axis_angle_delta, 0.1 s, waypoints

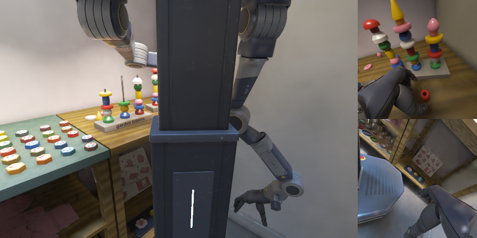R 104 -289 546, 0 0 -100, 65 76 0, 96, tips 15 -12 123, 21 106 124, 4 106 125, -13 107 122, -28 104 102. L 637 -49 915, 30 -22 -93, -59 -81 0, 44, tips 15 -7 125, 15 -87 126, 6 -44 74, -10 -41 66, -22 -39 60. Base. Camera -475 50 1172, 94 -7 -32, -7 -100 1

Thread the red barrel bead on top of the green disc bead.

right position: 0.0 0.0 0.0; rotation: -0.88 -0.48 -0.05 0.1
left position: 0.3 -1.1 -1.0; rotation: -0.01 0.01 1.00 0.8; thumb: 0.0 0.0 0.0; index: 0.0 0.0 0.0; middle: 0.0 0.0 -0.1; ring: 0.0 0.0 0.0; little: 0.1 0.0 0.0
base: 0.0 0.0 0.0
